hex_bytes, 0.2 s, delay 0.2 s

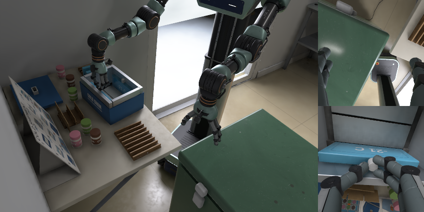R -246 817 1052, -3 99 -11, 80 -5 -60, 5, tips 0 -11 145, 12 11 147, -12 10 146. L 208 720 686, 0 100 0, -81 0 58, 126, tips 0 75 145, 12 -74 147, -12 -74 147. Base. Camera 1806, 4 66 75, 100 -7 0

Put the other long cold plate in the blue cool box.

8007F781C800800800FFF800800800800800800800800800800800800800800800000800800800800800800800800800800800800
